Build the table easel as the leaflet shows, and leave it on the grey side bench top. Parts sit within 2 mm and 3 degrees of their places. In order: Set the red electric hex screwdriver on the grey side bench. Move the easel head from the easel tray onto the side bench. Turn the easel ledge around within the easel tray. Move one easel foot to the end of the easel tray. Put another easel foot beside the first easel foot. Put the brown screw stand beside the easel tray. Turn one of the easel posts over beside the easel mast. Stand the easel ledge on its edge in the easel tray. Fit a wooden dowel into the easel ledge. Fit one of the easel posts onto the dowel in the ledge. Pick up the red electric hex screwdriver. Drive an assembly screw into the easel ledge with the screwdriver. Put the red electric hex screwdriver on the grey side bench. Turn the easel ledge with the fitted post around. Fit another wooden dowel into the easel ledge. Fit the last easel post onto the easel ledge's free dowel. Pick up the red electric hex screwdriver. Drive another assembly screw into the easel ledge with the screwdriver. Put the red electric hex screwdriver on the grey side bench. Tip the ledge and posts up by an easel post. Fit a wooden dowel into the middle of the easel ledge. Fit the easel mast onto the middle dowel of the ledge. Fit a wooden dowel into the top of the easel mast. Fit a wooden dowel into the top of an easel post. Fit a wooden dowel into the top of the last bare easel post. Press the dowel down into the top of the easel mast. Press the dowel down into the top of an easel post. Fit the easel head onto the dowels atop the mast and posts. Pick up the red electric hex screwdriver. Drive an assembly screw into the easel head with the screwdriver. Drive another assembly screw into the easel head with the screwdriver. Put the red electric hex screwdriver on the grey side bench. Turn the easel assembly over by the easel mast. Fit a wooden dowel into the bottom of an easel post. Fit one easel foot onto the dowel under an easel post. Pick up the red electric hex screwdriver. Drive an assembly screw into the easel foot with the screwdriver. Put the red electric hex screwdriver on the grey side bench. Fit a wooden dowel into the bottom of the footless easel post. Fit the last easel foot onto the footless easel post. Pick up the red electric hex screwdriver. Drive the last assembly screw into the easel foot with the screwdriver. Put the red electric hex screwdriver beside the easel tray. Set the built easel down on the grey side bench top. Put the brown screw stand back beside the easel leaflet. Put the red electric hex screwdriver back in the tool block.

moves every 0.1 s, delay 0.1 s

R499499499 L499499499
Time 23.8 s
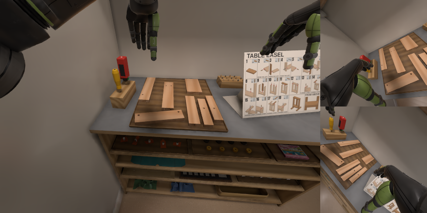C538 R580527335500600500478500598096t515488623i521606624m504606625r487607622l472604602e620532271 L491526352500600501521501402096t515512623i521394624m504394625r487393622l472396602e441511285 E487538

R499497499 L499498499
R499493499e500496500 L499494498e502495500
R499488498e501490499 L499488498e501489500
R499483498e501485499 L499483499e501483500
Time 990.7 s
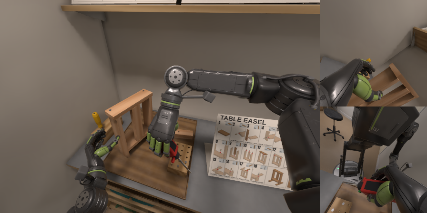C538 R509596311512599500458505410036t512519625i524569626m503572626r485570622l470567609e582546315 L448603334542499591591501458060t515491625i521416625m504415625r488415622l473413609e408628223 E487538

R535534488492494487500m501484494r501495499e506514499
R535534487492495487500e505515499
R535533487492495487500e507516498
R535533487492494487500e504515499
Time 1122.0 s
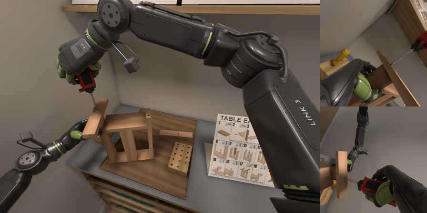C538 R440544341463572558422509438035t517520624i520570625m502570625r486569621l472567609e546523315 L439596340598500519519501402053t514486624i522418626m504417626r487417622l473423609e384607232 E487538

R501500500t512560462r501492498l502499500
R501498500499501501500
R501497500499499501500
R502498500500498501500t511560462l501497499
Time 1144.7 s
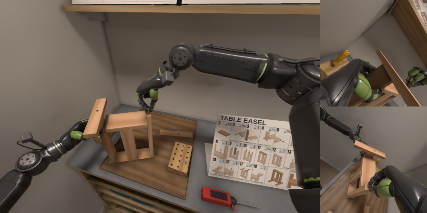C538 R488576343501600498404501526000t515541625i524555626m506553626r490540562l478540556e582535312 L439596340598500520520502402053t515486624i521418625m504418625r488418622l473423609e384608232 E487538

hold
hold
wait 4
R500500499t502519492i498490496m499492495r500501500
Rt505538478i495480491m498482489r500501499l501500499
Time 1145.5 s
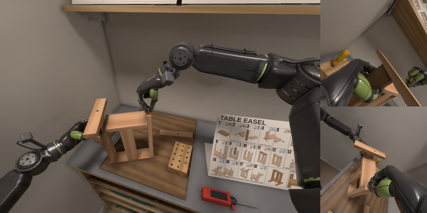C538 R488576343501600498404501526000t515543625i524554626m506551624r490541562l478540556e582535312 L439596340598500520520502402053t515486624i521418625m504418625r488418622l473423609e384608232 E487538

Rt507544470i494477488m498480487
R499499498t505529482i497490494m499491494
Rt502505496i500505500m500505500r500500502l500500502
Rt500486501i500516503m501515503r500499505
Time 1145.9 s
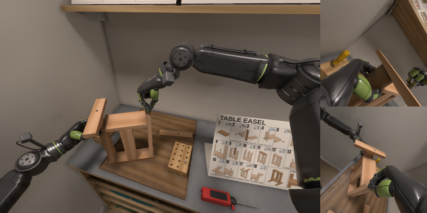C538 R489577343501600498404501527000t516547622i525547622m506548621r490541561l479540556e582535312 L438596340598500520520502402053t515486624i520418625m504418625r487418622l473423609e384608231 E487538

Rt499483502i499516503m501516504
Ri500512502l500500502
Ri500506501m500508502
Rt500498500i500502500m500502500
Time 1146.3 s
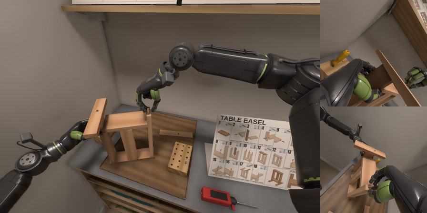C538 R488577343501600498404501526018t515531624i524563625m507564625r490540566l479540559e583535312 L439596339598500520520502402053t515486624i521418625m504418625r488418622l473423609e384608232 E487538

Rl500499501
R501495499i500499500m500499500
R501489499
R501484499
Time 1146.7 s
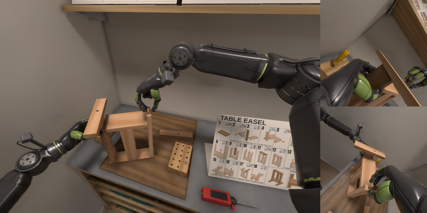C538 R488575343501600498404501526018t515530624i524563625m507564625r490540566l478539559e582534312 L439596339598500520520502402053t515486624i520418625m504418625r488418622l473423609e384608231 E487538

R501483499
R501488499
R501495499
hold
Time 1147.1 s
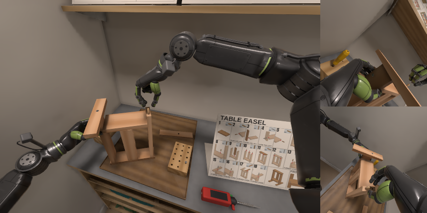C538 R488570343501600498404501526018t515530624i524563625m507564625r490540566l478539559e582532312 L439596339598500520520502402053t515486624i520418625m504418625r488418622l473423609e384608232 E487538

hold
R502496495496502502500
R503493492492505503500
R503493492492505503500
R503494493494504503500
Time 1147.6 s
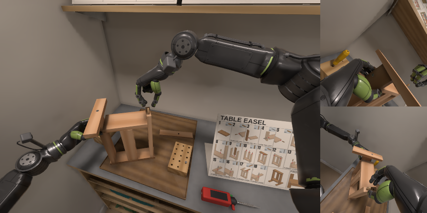C538 R489568341498600491405501531018t515530624i524563625m507564625r490540566l478539559e583533311 L439596339598500520520502402053t515486624i520418625m504418625r488418622l473423609e384608231 E487538

R502496495496503502500
R501497496497502501500
hold
hold
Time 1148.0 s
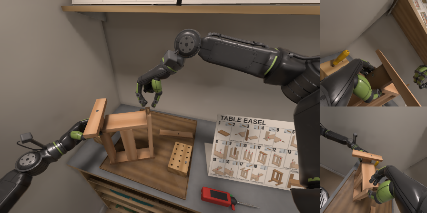C538 R489567339495599485406500534018t515530624i524563625m507564625r490540566l478539559e584533311 L439596339598500520520502402053t515486624i520418625m504418625r488418622l473423609e384608232 E487538

hold
Rt504502500i500505501
Rt527512498i502526501m500513504r500499505l500500501
Rt545531485i503555491m500545503r498509535l500500516
Rt544547469i502561480m499572488r494552553l492523541
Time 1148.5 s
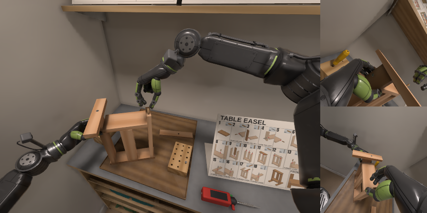C538 R489567339495599485406500534030t544543621i526593626m507583630r490539579l479538564e584533311 L439596339598500520520502402053t515486624i520418625m504418625r488418622l473423609e384608232 E487538

Rt519554458i500544477m498563479r493595529l481566534
Rt494544464i499522483m498540476r495586498l481578507
Rt487526478i500509492r498546482l489556483
Rt495509492i500497503m499505495l499517489
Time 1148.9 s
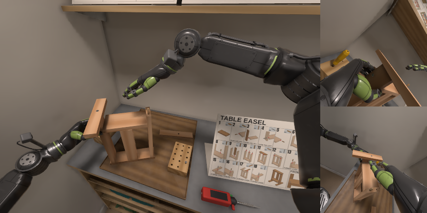C538 R489567339495599485406500534028t560601575i526638602m505650606r483636606l459616592e584533311 L439596339598500520520502402053t515486624i520418625m504418625r488418622l473423609e384608232 E487538

Rt499496505i498459518m499476516r501492505l500504496
Rt499483517i495416502m500420517r503446517l503479513
Rt488473523i495416459m501396476r506406489l512436509
Rt476471519i497453445m501426440r506418449l517422476
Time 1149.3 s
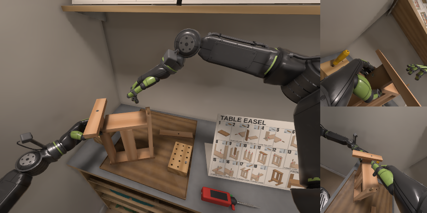C538 R489567339495599485406500534000t555586591i522552601m505566618r487577619l466589604e584533311 L439596339598500520520502402053t515486624i520418625m504418625r488418622l473423609e384608231 E487538

Rt480481512i499490464r503461440l512448453
Rt490492503r501495466l508484463
Rt498496501i500500497m500500494
Rt499497501m500500498r500500498l501500495
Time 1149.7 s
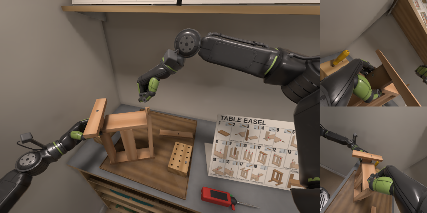C538 R489567339495599485406500534000t536568601i521542565m505540565r490538560l478536558e584533311 L439596339598500520520502402053t515486624i520418625m504418625r488418622l473423609e384608232 E487538

R501503499t499497501i500500499r500500499l500500498
R501512499t499498500l500501497
R501519499500500501500l500501499e503507501
R501522499e504506500
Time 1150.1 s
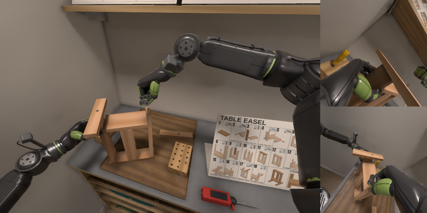C538 R489572339495599485406500534000t535565602i521542564m505540564r490538559l478537555e585535311 L439596339598500520520502402053t515486624i520418625m504418625r488418622l473423609e384608232 E487538

R502521499l500500499e503508501
R501518499
R501513499
R501508499
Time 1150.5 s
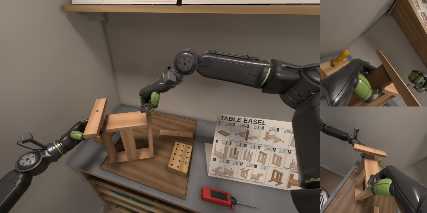C538 R489580339494599485406500534000t535565602i521542564m505540564r490538559l478537554e586538312 L439596339598500520520502402053t515486624i520418625m504418625r488418622l473423609e384608231 E487538

R501504499
hold
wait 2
R501500499
R501501498
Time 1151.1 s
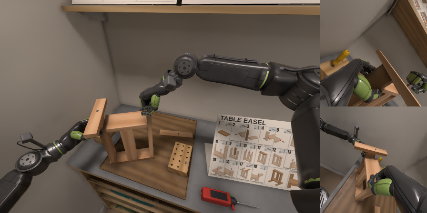C538 R489582339494599485406500534000t535565602i521542564m505540564r490538559l478537554e586539312 L439596339598500520520502402053t515486624i520418625m504418625r488418622l473423609e384608231 E487538

R501503498
R501504499
R502505499
R502506499
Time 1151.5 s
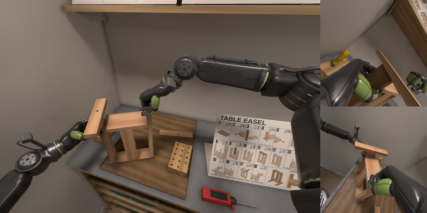C538 R489583339494599486406499534000t535565602i521542564m505540563r490538559l478537554e586539312 L439596340598500520520502402053t515486624i520418625m504418625r488418622l473423609e384608232 E487538

R502507499
R503509499
R503510498
R504511498m500500502
